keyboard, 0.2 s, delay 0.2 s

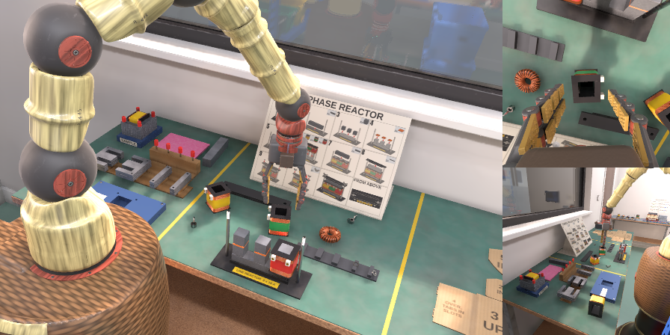R 126 770 1008, 1 100 1, -99 0 12, 72. Base. Camera 878, 3 56 83, 100 -6 0

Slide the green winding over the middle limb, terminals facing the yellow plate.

> a1 f13 x3
